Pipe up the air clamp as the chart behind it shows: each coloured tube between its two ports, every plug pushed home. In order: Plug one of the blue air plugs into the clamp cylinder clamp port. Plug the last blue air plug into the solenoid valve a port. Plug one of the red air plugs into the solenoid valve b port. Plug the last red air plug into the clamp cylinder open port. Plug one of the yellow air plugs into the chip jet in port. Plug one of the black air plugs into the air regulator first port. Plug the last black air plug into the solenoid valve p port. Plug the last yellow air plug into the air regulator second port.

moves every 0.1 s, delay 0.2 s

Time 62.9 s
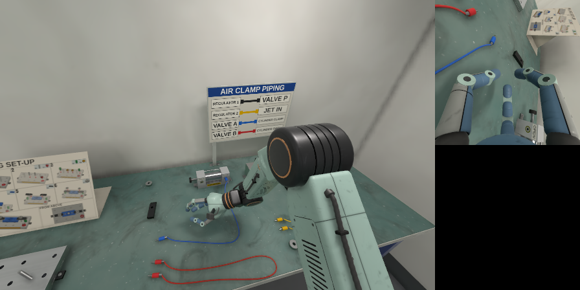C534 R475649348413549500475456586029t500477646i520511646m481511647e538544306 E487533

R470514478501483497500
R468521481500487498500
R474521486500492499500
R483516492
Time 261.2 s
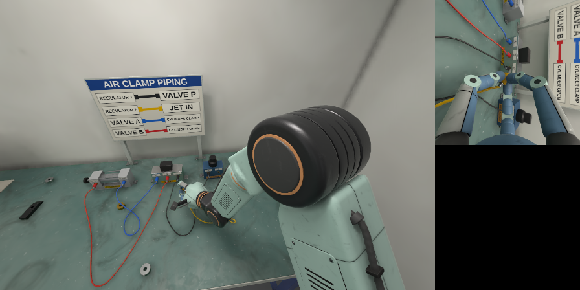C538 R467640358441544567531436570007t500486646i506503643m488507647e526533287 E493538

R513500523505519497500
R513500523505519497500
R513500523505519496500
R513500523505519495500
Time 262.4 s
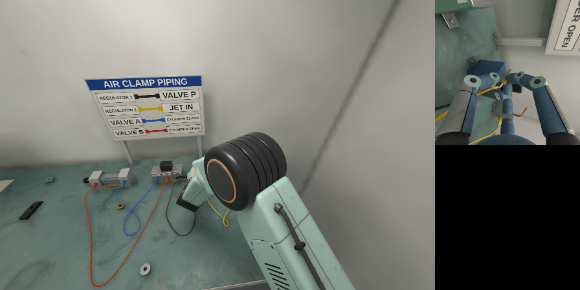C538 R484643392508534594555420524007t500486646i506503643m488507647e511549296 E493538

hold
hold
R500505501t501504498i501501501m505493496
R501510502t501503499i502502502m504494497
R501509502i503502502m503495498
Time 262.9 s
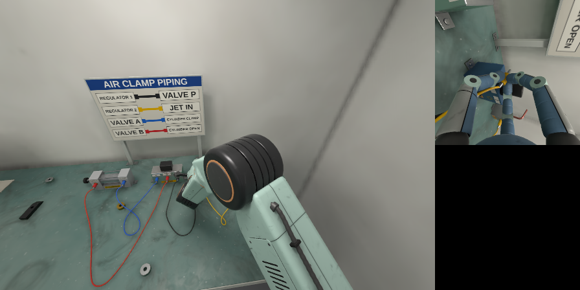C538 R483643394509534594555420524007t500486646i506503643m488507647e511551297 E493538

R500506502t500502499
R500506501i502501501m501495498
R500507501500500500500i502501501
R500507501
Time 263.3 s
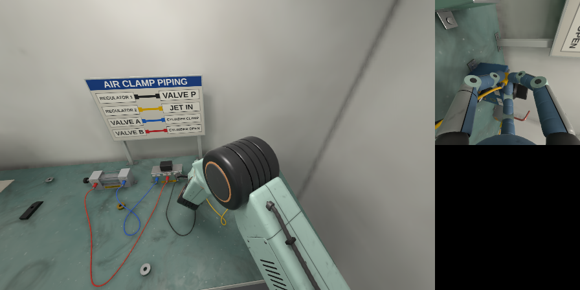C538 R484646395509534594555420524009t500486646i508505644m489509647e510553299 E493538

R500506501i501501500
hold
Ri498500499m501495499
hold
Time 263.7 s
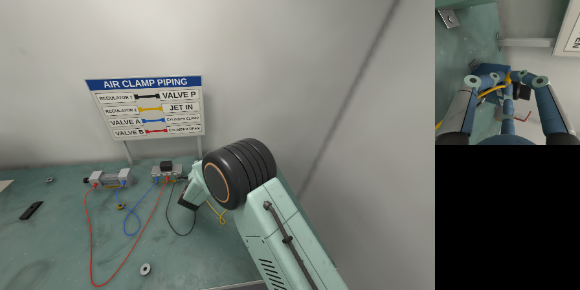C538 R484648395509533594555420523012t500487645i512507646m488509646e510555300 E493538

Rt500500501
hold
Ri499499500m502497499
Rt500502499i497498499m504496498
Rt500504497i494496497m507494496
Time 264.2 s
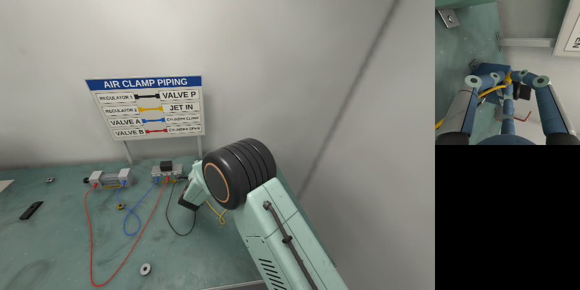C538 R484648395509533594555420523012t500486646i512507646m489509646e510555300 E493538

R500502500t500505497i493496496m507493496
R501496496t500504498
R504490490500499502500
R512491480500499507500i493497497m507495496
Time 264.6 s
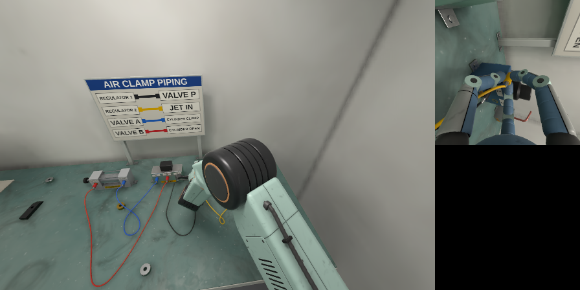C538 R484648395509533594555420523010t500488645i512506645m490508646e510555300 E493538

R521498471500498511500t500502499i496499499m505497498
R526502467500498512500i496499499m505496498
R526504467501498512500t500504498i495498498m506496497
R525507471501499513500t500505498i493497497m507495496
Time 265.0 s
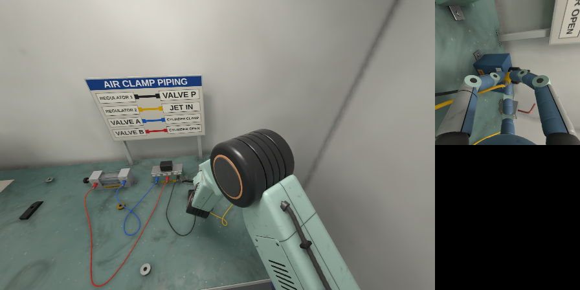C538 R490645385502534594563427525011t500487646i512506645m489507646e514548296 E493538

R524512475500499514500
R522518481500498514500
R519522487500498513500t500503499i496498498m505496497
R514519493500499510500
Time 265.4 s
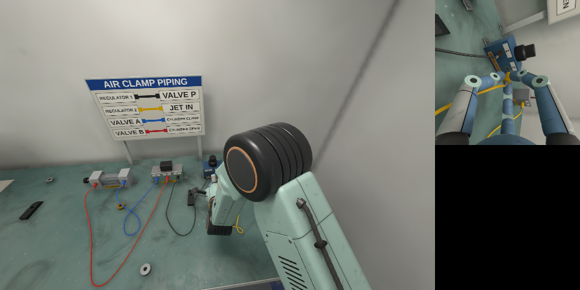C538 R501649372493533594576441526010t500487646i512506646m489507646e519544296 E493538

R509514496500499507500
R505508498501500504500
R502503500500500502500
R501501500
